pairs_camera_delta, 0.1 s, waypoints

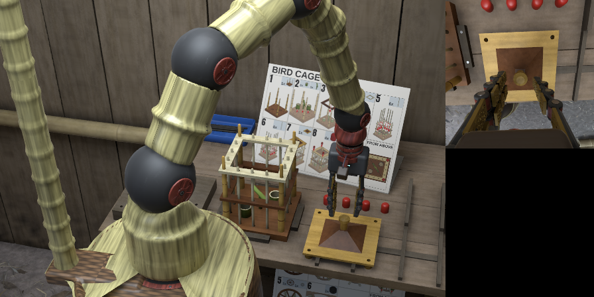R 308 148 1744, 4 82 57, 96 13 -25, 46. Base. Camera 1261, -4 -81 -58

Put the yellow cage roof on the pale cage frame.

position x=+2 y=+20 z=+13 rotation rx=-0.2 ry=+0.0 rz=+0.2 | base forward=+0 left=+0 turn_left=+0.0
